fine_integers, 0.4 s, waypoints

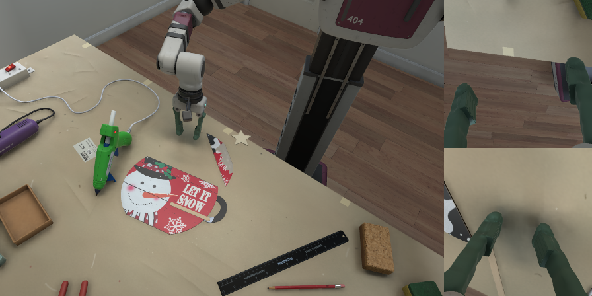R 294 -413 32, 20 -1 -98, -4 -100 0, 36. L 532 383 157, 0 0 -100, 0 -100 0, 100. Camera 850 -210 710, -61 -11 -79, -25 97 6
29357,-41334,3201,31230,-602,3136,3640,53202,38270,15699,-31416,-4,5,10000

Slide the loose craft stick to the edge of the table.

28401,-39952,2972,31321,2203,3509,40,53200,38261,15689,-31416,-3,2,10000
